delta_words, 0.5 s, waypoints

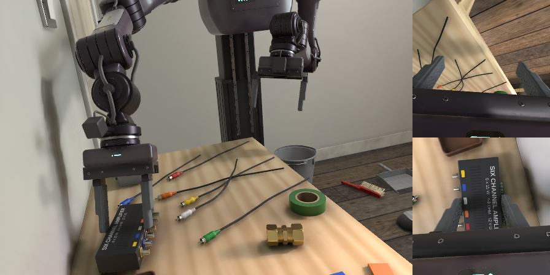R -159 278 444, 0 91 -42, -100 0 0, 60. L 162 207 827, -22 91 -34, 93 10 -34, 110. Camera 317, -4 32 95, 99 11 0

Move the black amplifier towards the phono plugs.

R down 1 tipaway 0 close 10 L near 1 tipnear 13 cw 56 tipright 21
